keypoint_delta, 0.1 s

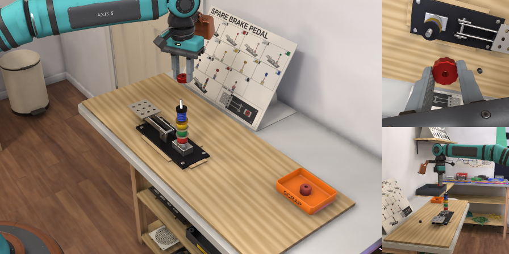R -28 641 1174, 0 100 0, -89 0 46, 31. Camera 887, -1 57 82, 100 1 0

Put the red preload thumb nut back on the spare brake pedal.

R498500480494499527504499470
